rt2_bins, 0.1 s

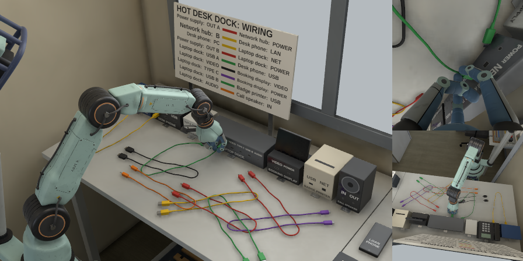R 601 -161 41, 28 -1 -96, 96 -1 28, 17, tips 0 28 102, 9 6 147, -9 6 147. Base. Camera -504 -1129 1179, 59 56 -58, 65 -75 -7

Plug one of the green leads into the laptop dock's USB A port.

0 129 128 128 128 128 128 226 128 128 128 128 128 128 128 128 128 128 128 128
